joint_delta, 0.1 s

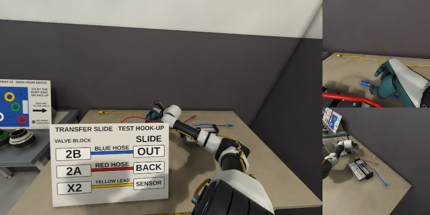R joints 2 64 97 50 -37 75, 545 -507 59, 51 49 -71, 69 -72 1, 16, tips 15 25 124, 15 69 125, 6 44 74, -10 40 66, -22 39 59. Torso joints 300. Base. Head -50 30. Camera 85 -75 560, 53 -66 -54, -76 -65 5

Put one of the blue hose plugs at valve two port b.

R510478495492491487501t500500500i500500500m500500500r500500500l500500500 B500500500 E500500
